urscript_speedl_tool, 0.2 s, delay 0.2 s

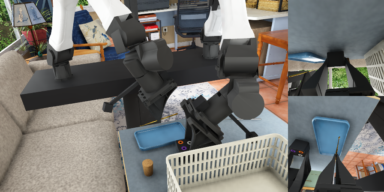R 11 353 550, 46 88 12, -28 2 96, 3. L 89 385 447, -75 66 -4, 7 3 -100, 44. Camera 1163, -4 46 89, 100 8 0

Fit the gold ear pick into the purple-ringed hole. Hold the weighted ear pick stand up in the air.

speedl(in_tool([0.000, 0.000, 0.000, 0.00, 0.00, 0.00]), a=5) # right
rq_move(255) # right
speedl(in_tool([-0.090, 0.021, -0.071, -0.08, -0.03, 0.09]), a=5) # left
rq_move(141) # left
